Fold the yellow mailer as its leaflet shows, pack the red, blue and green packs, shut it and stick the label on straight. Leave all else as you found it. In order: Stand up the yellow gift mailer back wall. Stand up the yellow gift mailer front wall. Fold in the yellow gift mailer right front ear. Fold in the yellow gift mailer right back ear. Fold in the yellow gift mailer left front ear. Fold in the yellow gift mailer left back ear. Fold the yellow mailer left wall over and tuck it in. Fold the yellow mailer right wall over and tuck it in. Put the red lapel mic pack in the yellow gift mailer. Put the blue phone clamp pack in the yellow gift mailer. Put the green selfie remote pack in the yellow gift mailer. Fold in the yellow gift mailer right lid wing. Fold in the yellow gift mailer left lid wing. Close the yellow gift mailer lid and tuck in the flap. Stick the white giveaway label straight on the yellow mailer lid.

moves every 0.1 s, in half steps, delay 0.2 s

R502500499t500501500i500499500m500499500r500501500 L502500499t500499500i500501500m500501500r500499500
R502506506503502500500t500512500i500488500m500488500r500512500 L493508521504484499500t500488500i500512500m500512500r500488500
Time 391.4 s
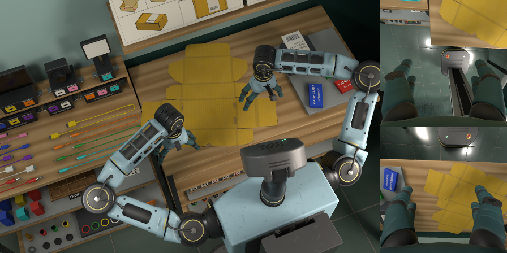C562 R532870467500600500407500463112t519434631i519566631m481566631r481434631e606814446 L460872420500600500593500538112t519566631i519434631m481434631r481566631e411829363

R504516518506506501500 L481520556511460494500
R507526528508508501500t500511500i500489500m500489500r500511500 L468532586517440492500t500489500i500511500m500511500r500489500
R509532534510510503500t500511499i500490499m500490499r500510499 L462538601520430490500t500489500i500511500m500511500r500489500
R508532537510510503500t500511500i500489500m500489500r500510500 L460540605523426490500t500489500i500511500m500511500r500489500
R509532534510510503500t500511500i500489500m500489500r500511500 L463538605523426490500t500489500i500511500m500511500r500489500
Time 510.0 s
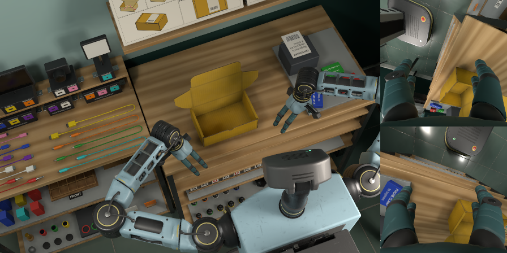C562 R560890460491600497423491437112t519434631i519567631m481566631r481434631e635827435 L468890424524597509438509578112t519566632i519434631m481434631r481566631e417837354

B541503502
B531502501
B519501501
hold
hold
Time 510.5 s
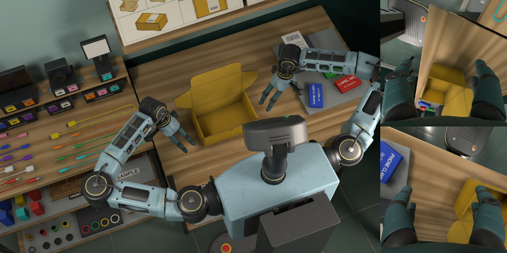C562 R549890482491600496423491437112t519434631i519567631m481566631r481434631e626827456 L458891446525597508437510577112t519566632i519434631m481434631r481566631e408837373

hold
hold
hold
hold
hold
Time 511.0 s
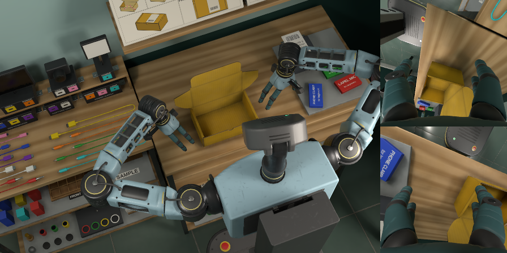C562 R549890482491600497423491437112t519434631i519567631m481566631r481434631e625827458 L457890446525597509437509577112t519566632i519434631m481434631r481566631e407837374

hold
R544500511502504499500t500501500i500499500m500499500r500501500e526498485 Le502490503
R586502529500508497500t500504501i500493502m500493502r500506502
R621502540502510496500t500501500i500499500m500499500r500501500
R629504541501510494500t500503501i500494502m500494502r500506502
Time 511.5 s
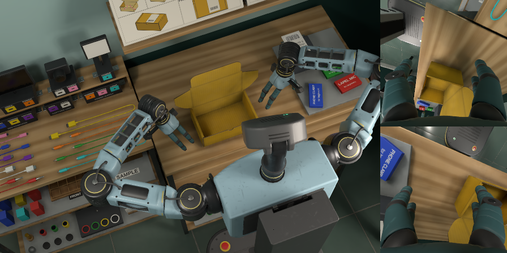C562 R550890483491600497423491437112t519434631i519566631m481566631r481434631e626827457 L457891446525597508437509577112t519566632i519434631m481434631r481566631e407837374

R629502541501512494500t500499499i500501499m500501499r500499499
R628502539501512494500
R626502541502512493500
R629502541502512493500
R629502541502512493500
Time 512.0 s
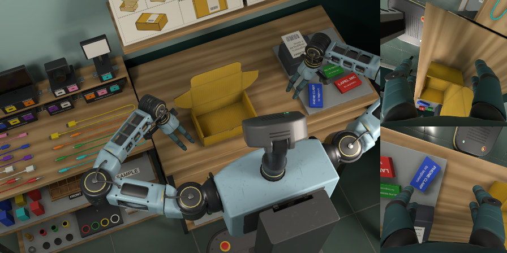C562 R577891493493600498418493443111t519436631i519563632m481563632r481437632e640832445 L457891447525597508437509577112t519566632i519434631m481434631r481566631e407836374

R627502542502512493500
R622508539502510493500
R612518536502510493500
R598536530501508494500
R578550525501508494500
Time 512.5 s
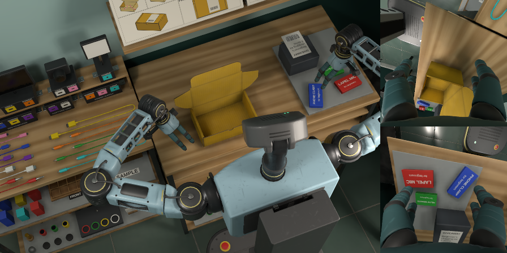C562 R605892502497600499413497451112t519436631i519564631m481564631r481436631e646837437 L457891447525597508437509577112t519566632i519434631m481434631r481566631e407836374

R551542516502504496500
hold
hold
hold
hold
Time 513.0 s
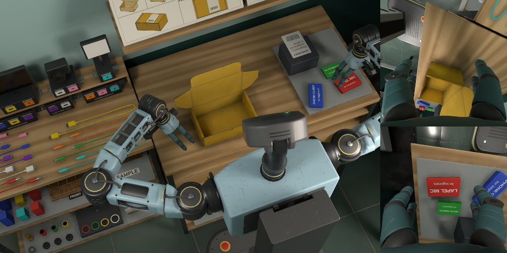C562 R620900507499600499411499455112t519436631i519564631m481564631r481436631e647838435 L457891447525597508437509577112t519566632i519434631m481434631r481566631e407836375

hold
hold
R497498500
hold
hold
hold
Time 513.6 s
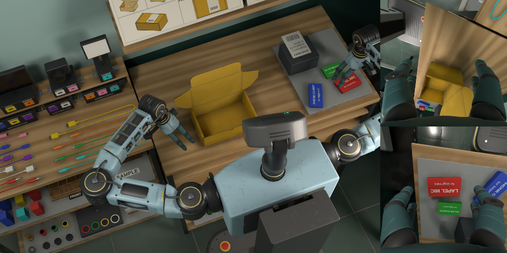C562 R620900507500600500411500454112t519436631i519564631m481564631r481436631e647838435 L457891447525597508437509577112t519566632i519434631m481434631r481566631e407836375

R498524497t500505500i500496500m500496500r500505500
R496548498t500505502i500494502m500494502r500506502
R496562498t500504500i500496500m500497500r500504500
R497560500t500503501i500496501m500496501r500504501
R499550498t500500499i500500499m500500499r500500499
R500540497t500502501i500497501m500496501r500504501
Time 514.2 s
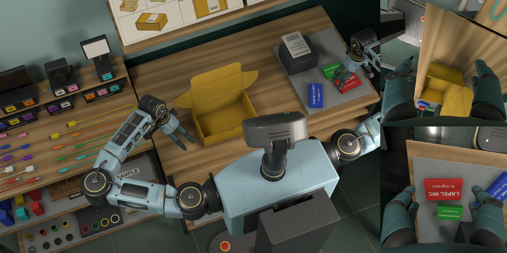C562 R620906507500600500411500454104t519440632i519560632m481560632r481440632e646839437 L457891447525597508437509577112t519566632i519434631m481434631r481566631e407836375

R499524496t500499499i500502499m500502499r500498499
Ri500501499m500501499
Rr500498499
hold
hold
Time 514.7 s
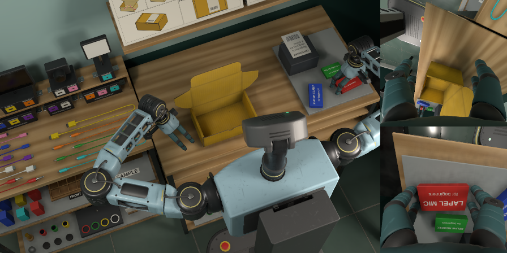C562 R619915507500600500411500454102t519441631i519559632m481559632r481441632e645840438 L457891447525597508437509577112t519566632i519434631m481434631r481566631e407836375

Rt500507500i500494500m500494500r500506500
Rt500513500i500488500m500488500r500512500
Rt500512500i500488500m500488500r500512500
Rt500503501i500496501m500496501r500503501
Rt500505501i500492501m500492501r500506501
Rt500509501i500486501m500487501r500512501
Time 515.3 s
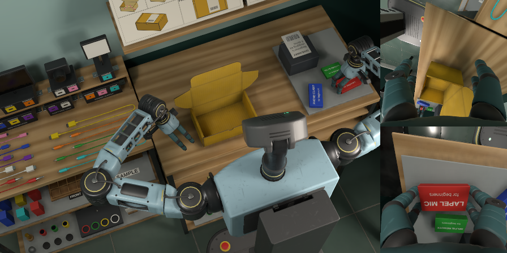C562 R619915507500600500411500454087t519449631i519552631m481552631r481448631e646840438 L457891447525597508437509577112t519566632i519434631m481434631r481566631e407836375

Ri500485501m500486501r500514501
Ri500486501
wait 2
R499482498
R499464498
R499438498
R495420497
R474412490
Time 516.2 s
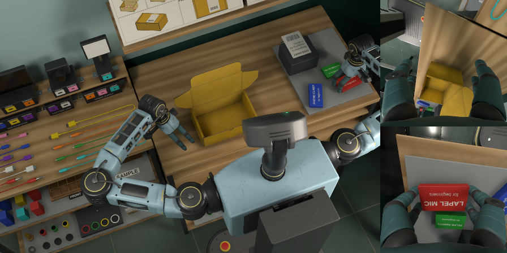C562 R619911507500600500411500454084t519450631i519551631m481550631r481450632e646839437 L457891447525597508437509577112t519566632i519434631m481434631r481566631e407836375

R450418481
R421432473500502500500
R401448468
R388468464499504498500
R381484462497504500500
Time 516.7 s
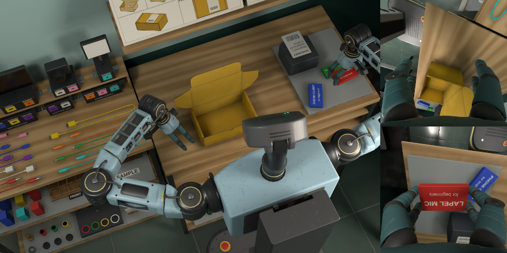C562 R610894504500600501411500455084t519450631i519551631m481550631r481450632e647838436 L457891447525597508437509577112t519566632i519434631m481434631r481566631e407836375

R378494461498504501500
R375498461500504503500e463476547
R374500459e458474551
R375500458498504501500
R375500458498504501500
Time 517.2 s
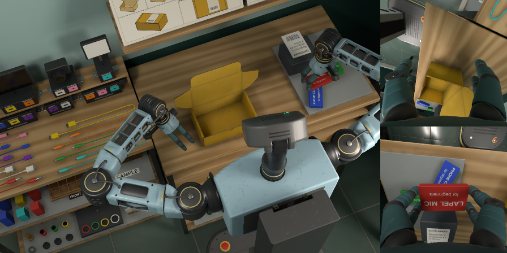C562 R584891497501600501409501458084t519450631i519551631m481550631r481450632e641835444 L457891447525597508437509577112t519566632i519434631m481434631r481566631e407836375

R377500460498504501500
R375500461
R377500460500504503500
R374500459500504503500
R375500458500504503500
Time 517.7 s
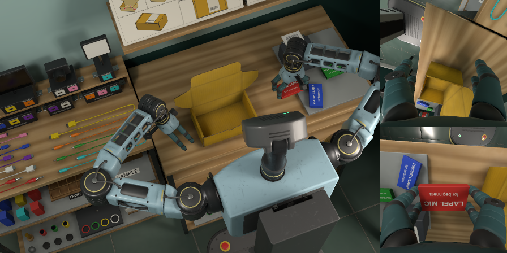C562 R557891489501600500408501460084t519450631i519551631m481550631r481450632e628830456 L457891447525597508437509577112t519566632i519434631m481434631r481566631e407836375

R375502458500504503500e395482544
R375500458500504503500
R377500460
R377500460500504503500
R378502461
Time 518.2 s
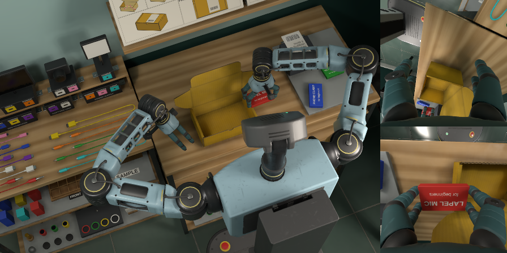C562 R530891481501600500407501463084t519450631i519551631m481550631r481450632e607826467 L457891447525597508437509577112t519566632i519434631m481434631r481566631e407836374

R382506460500504503500
R399514465
R418526470501502502500
R447544481501502502500
R469558489
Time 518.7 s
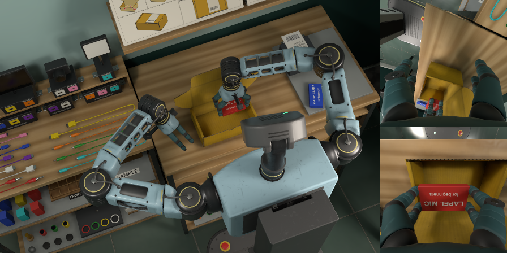C562 R505893473501600500406501465084t519450631i519551631m481550631r481450632e583826470 L457891447525597508437509577112t519566632i519434631m481434631r481566631e407836374

R488568494
R495572497
R500572497
R503568498
R503556498
